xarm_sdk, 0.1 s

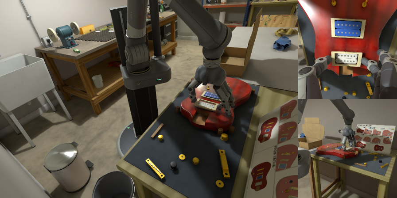R 488 213 937, 0 0 -100, 75 66 0, 87, tips 0 -59 176, 30 96 176, 0 52 178, -30 96 176. Base. Camera 995 -121 1386, -81 13 -58, 24 96 -11
arm.set_servo_cartesian([487.7, 213.4, 937.0, -180.0, -0.2, 131.6])
arm.set_gripper_position(488)
arm.move_thumb(0.0, -58.8, 175.9)
arm.move_index(30.3, 95.6, 176.3)
arm.move_middle(0.0, 51.9, 177.9)
arm.move_ring(-30.3, 95.7, 176.2)
base.move(0.0, 0.0, 0.0)

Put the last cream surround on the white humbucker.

arm.set_servo_cartesian([487.9, 213.6, 932.3, -180.0, -0.2, 131.7])
arm.set_gripper_position(402)
arm.move_thumb(0.0, -49.2, 175.8)
arm.move_index(30.3, 95.5, 176.3)
arm.move_middle(0.0, 38.8, 176.8)
arm.move_ring(-30.3, 95.6, 176.3)
